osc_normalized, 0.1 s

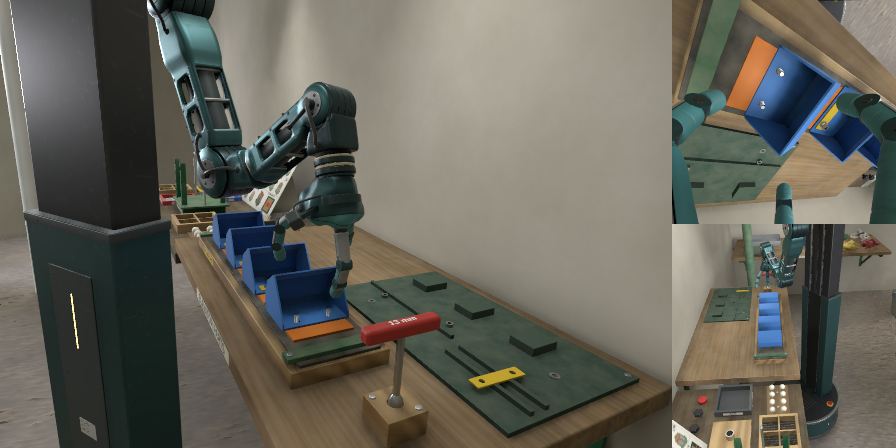R 29 -348 1003, 20 29 -93, 52 78 36, 126, tips 0 -67 153, 54 31 152, -73 42 153. Base. Camera -544 -682 1242, 85 45 -26, 48 -88 4

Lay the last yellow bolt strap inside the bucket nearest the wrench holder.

[0.000, 0.000, 0.000, 0.000, 0.000, 0.000, -0.56, 0.000, 0.010, 0.001, -0.017, -0.010, 0.000, 0.000, 0.000, 0.000, 0.000, 0.000, 0.000]
